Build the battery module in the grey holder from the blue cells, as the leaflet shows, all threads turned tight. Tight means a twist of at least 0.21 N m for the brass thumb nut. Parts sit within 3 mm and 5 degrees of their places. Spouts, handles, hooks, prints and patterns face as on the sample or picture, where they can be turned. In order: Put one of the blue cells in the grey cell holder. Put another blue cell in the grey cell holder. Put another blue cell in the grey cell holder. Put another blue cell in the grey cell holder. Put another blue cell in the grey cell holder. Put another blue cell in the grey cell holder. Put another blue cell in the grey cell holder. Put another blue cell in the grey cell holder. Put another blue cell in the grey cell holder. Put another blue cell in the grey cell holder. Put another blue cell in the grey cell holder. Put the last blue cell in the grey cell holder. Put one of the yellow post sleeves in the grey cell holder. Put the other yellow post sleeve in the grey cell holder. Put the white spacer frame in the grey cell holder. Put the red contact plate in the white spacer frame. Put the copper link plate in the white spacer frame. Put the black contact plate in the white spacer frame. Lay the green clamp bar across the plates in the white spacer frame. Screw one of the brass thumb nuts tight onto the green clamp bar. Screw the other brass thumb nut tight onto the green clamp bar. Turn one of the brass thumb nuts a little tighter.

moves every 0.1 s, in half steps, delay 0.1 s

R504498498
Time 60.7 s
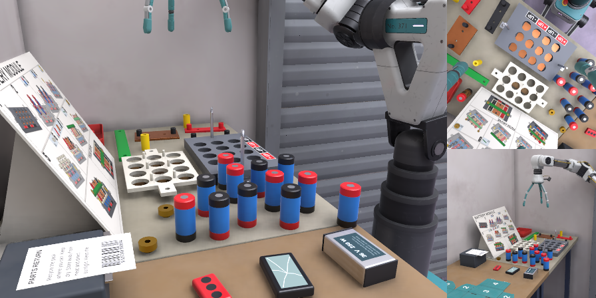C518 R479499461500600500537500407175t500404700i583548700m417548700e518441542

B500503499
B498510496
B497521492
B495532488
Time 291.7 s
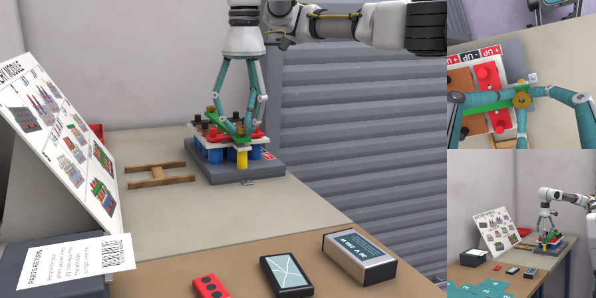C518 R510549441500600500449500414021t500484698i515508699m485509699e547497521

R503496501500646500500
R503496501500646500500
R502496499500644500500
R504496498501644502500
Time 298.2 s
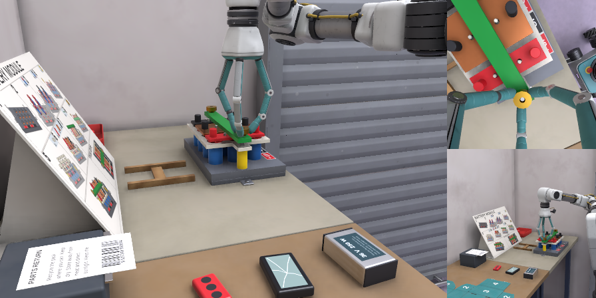C518 R509549441500600500566500425021t500485698i515509699m485509699e547497521

R504496500501646502500t500508498i487493495m514492495e508492507
R504496500501646502500
R506496499500644500500t500509497i486492494m515491494
R505496497500644500500i486493495m513491495
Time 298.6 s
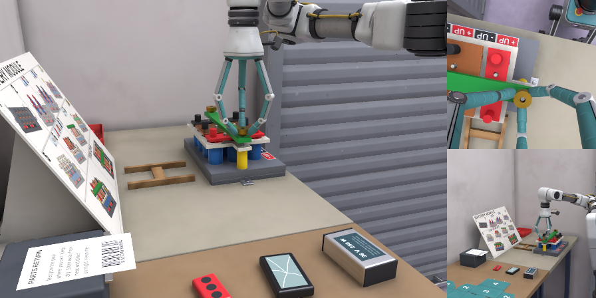C518 R510549441500600500488500401021t500484699i516509699m485509699e547497522

R505496497500646500500
R505496497500646500500
R504496498501646502500
R503496496501646502500
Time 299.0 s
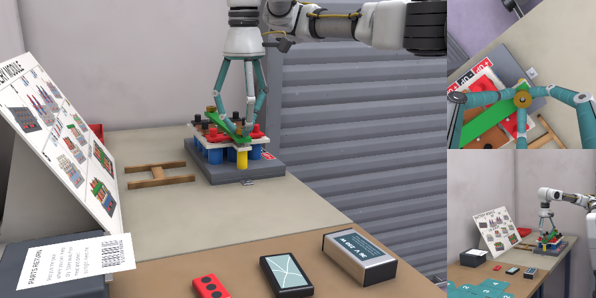C518 R510549441500600500418500443021t500484698i516509699m485509699e547497522

R503496496501646502500
R503496496498646501500e506496503
R503496496498644501500
R501496497498644501500
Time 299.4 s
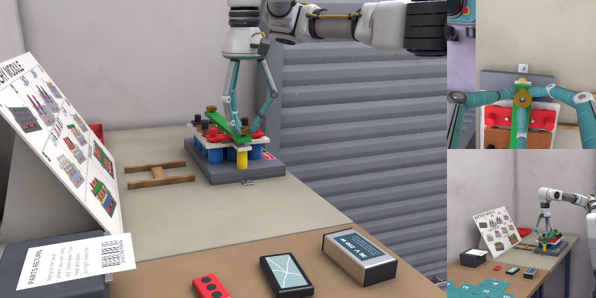C518 R510549441500600501403500523021t500484699i516509699m485509699e547497521

R501496497501646502500
R501496497501646502500
R501496497501638502500e504494503
R502496499500598500500
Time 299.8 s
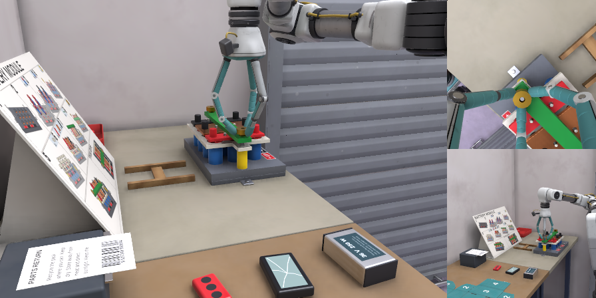C518 R510549440500600500453500588021t500484699i516509699m485509699e547496521

R502496499500554500500
hold
hold
hold
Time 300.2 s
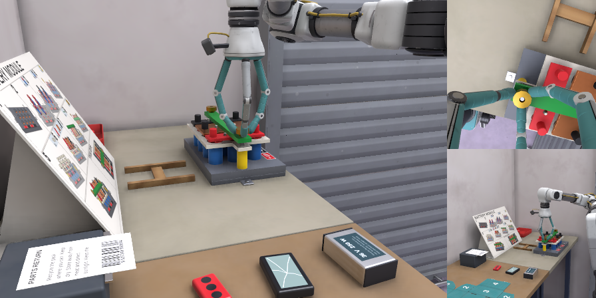C518 R510550440500600500494500600021t500484699i516509699m485509699e547495521

hold
Rt500504499i493497498m507496498
R502496499500498500500t500499500i500500501m500500501
R502496499500496500500i501500500m499500500
R502496499500488500500t500499500i501501500m499501500
R504498498500450500500t500499500i502501499m499501499
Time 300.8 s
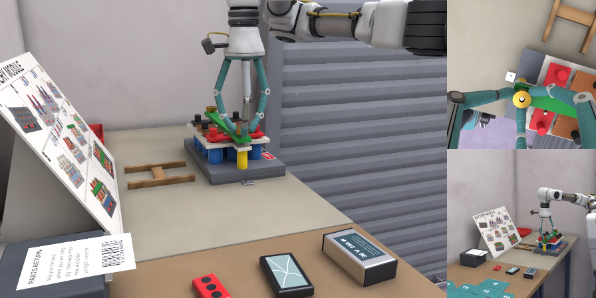C518 R510549441500600500493500600025t500482699i517509699m483509700e547495521

R504498498500408500500t500498500i502502500m498502500
R504498498500374500500t500497500i503502500m497502500
R504498500500360500500t500497500m497502500
R504498500500356500500t500497500
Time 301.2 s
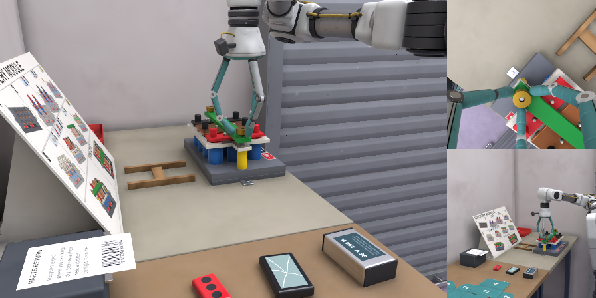C518 R510549441500600500444500583031t500479699i519511699m481511700e547496521

R504496500500356500500e507500505
R503496501500356500500t500498501
R503498501500356500500i501501501
R503498501500356500500t500499500
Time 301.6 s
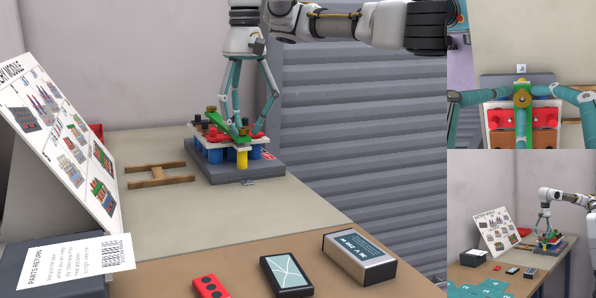C518 R510549441500600500401500514034t500476700i520512699m479512700e547496522

R502498499500356500500
R502496499502356499500
R502496499502354499500e505496504
R502498499502354499500
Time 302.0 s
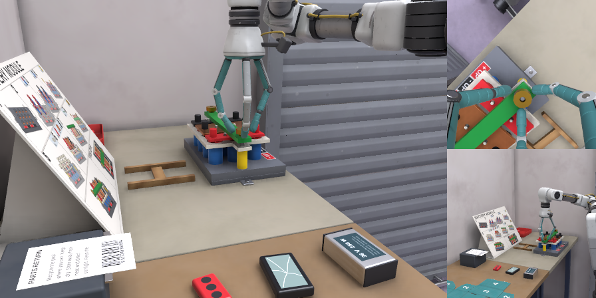C518 R510549441500600500423500436036t500476699i521513700m479512700e548497522

R502498499500356500500
R502498499500356500500
R501498497500356500500
R501498497500356500500
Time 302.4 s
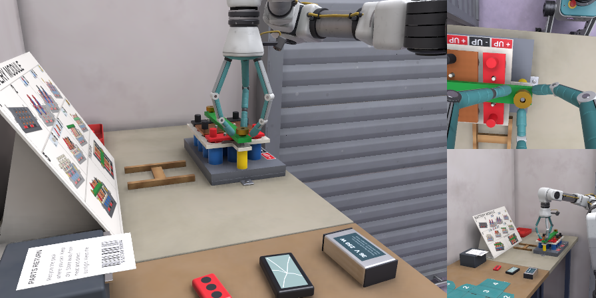C518 R510549441500600500496500400036t500476699i521513700m479512700e548497522

R501496497500356500500
R501496497500354500500
R501498497500354500500
R503498496500354500500e504498503
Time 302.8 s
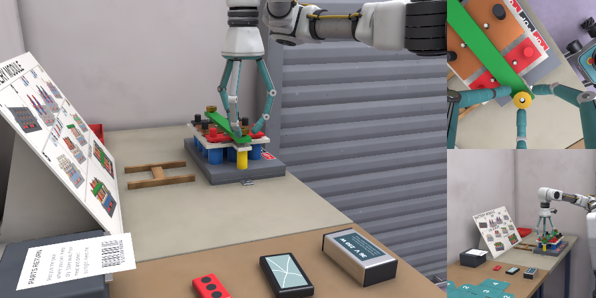C518 R510549441500600500572500430036t500476699i521513700m479512700e547498521

R503498496500356500500
R503496496500356500500
R503496496500356500500
R504498498500356500500
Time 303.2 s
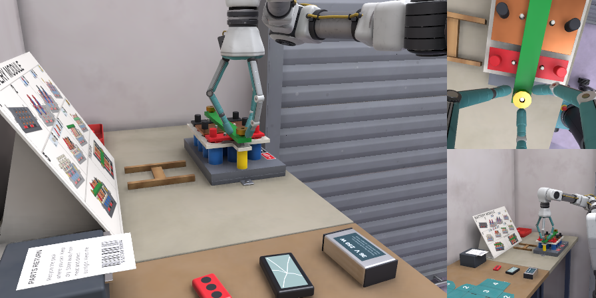C518 R509549441500600500600500507036t500476699i521513700m479512700e547498521

R504498498500356500500
R504498498500356500500e504500503
R504498498500362500500t500502500i497498499m502499500
R504496498500402500500t500504500i495497499m504498500
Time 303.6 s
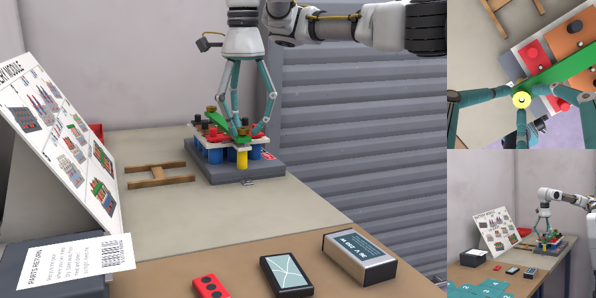C518 R510549441500600500562500579036t500476699i521513700m479512700e547498521

R504496498t500504500i495497500
R504496498501484502500t500504500i496498500m504497500
R504498498501506502500t500504500i497498500m503498500
R502498499500546500500t500502500i496498499m504498499
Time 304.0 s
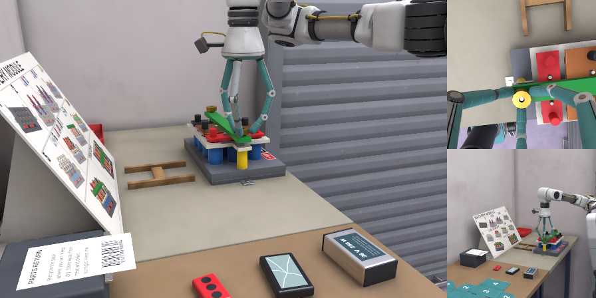C518 R510549441500600500534500594026t500480699i517510700m483510700e546498521

R502498499500590500500t500506498i490494496m510494496
R502498499500622500500t500509496i485492494m514491494
R502498499501638502500m512490495
R502496499501644502500e507494505
